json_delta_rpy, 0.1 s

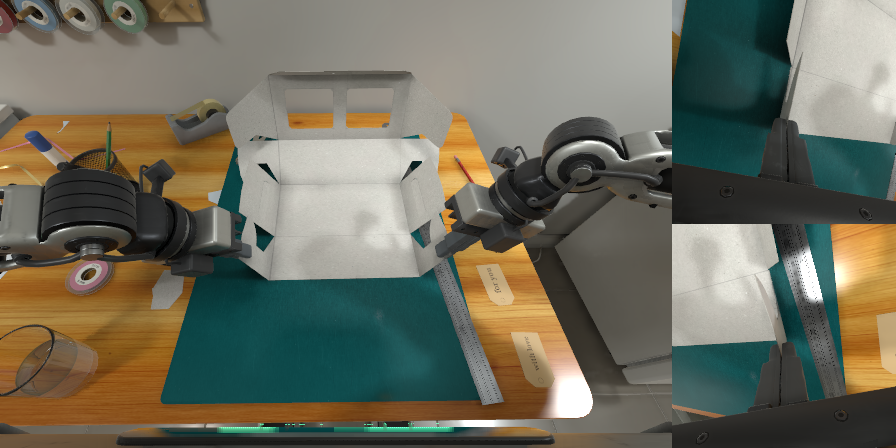R 343 -173 823, 2 36 -93, 2 -93 -36, 0. L 336 145 830, 32 -33 -89, 1 -93 36, 0. Base. Head 0 54. Camera 113 0 1214, 58 0 -81, 0 -100 0

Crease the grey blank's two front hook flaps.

{"right": {"position": {"x": -0.1, "y": 4.8, "z": 1.9}, "rotation": {"roll": -0.6, "pitch": -0.1, "yaw": -0.2}, "grip": 0.22}}
